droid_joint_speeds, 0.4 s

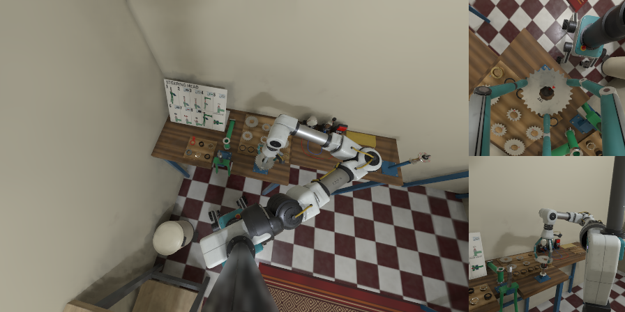R joints 120 89 -108 134 -85 95 156, 313 -318 918, 0 0 -100, 36 93 0, 96, tips 0 -54 199, 48 27 199, -47 27 199. Torso joints 284. Base. Camera 106 -33 1782, 33 -14 -93, -41 -91 0

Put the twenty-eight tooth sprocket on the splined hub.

[-0.01, 0.00, 0.00, -0.01, -0.01, -0.01, -0.01, 0.54, 0.000, 0.000, 0.000, 0.000, 0.000, 0.000, 0.000, 0.000, 0.000, 0.000, 0.000, 0.000, 0.000]
